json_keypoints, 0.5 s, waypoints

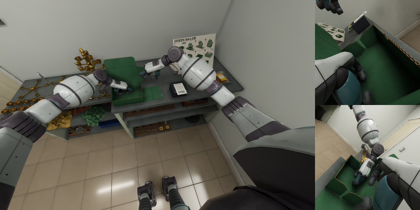R 729 -97 171, 27 23 -93, 9 96 26, 18, tips 24 31 133, 26 85 135, 8 54 93. L 776 115 -1, 11 -1 -99, -4 100 -1, 16, tips 23 -33 130, 26 -83 131, 9 -54 92. Base. Camera 142 -18 694, 54 -13 -83, -24 -97 0
{"right": {"points": [696.4, -124.5, 283.3, 727.5, -115.1, 166.2, 730.9, -78.2, 176.3], "thumb": [24.1, 31.1, 133.1], "index": [25.7, 85.4, 135.4], "middle": [8.4, 54.3, 93.0]}, "left": {"points": [762.6, 116.0, 118.0, 774.9, 132.6, -1.5, 776.2, 96.8, -1.0], "thumb": [23.3, -32.7, 130.2], "index": [26.1, -83.4, 131.3], "middle": [8.7, -54.4, 91.6]}, "base": [0.0, 0.0, 0.000]}

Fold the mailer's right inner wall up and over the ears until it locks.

{"right": {"points": [695.4, -215.0, 248.7, 726.5, -183.9, 135.3, 729.8, -149.4, 152.3], "thumb": [24.2, 31.2, 133.1], "index": [25.8, 85.5, 135.4], "middle": [8.4, 53.9, 92.4]}, "left": {"points": [761.7, 118.6, 101.3, 774.0, 138.7, -18.2, 775.5, 96.9, -17.8], "thumb": [24.4, -28.8, 133.2], "index": [25.1, -87.0, 135.3], "middle": [8.8, -54.5, 90.9]}}
